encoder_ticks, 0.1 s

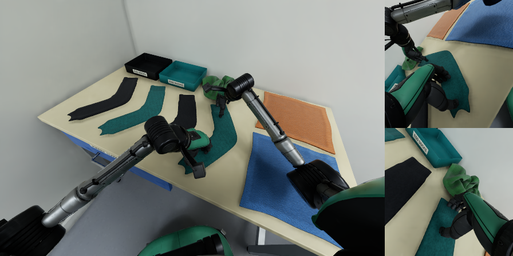R joints 34 32 -16 101 18 -83 34, 589 -290 817, 0 0 -100, 96 -27 0, 59, tips 15 10 124, 21 84 126, 4 84 125, -12 85 122, -27 87 109. L joints 46 15 -60 116 36 -79 9, 374 -117 825, 2 0 -100, -43 90 -1, 60, tips 15 -9 124, 21 -84 125, 4 -84 125, -12 -85 122, -28 -87 109. Torso joints 205. Base. Head -15 40. Camera 155 -22 1249, 62 -20 -76, -26 -97 4
2440,2417,1861,3193,2257,1103,2433,59,15,10,124,21,84,126,4,84,125,-12,85,122,-27,87,109,2568,2220,1365,3366,2461,1149,2147,60,15,-9,124,21,-84,125,4,-84,125,-12,-85,122,-28,-87,109,205,0,0,2048,1876,2502

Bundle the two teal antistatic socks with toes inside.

2440,2417,1861,3193,2257,1103,2433,59,15,10,124,21,84,126,4,84,125,-12,85,122,-28,87,109,2567,2221,1365,3365,2460,1151,2147,60,15,-9,124,21,-84,125,4,-85,125,-12,-85,122,-28,-87,109,205,0,0,2048,1876,2502
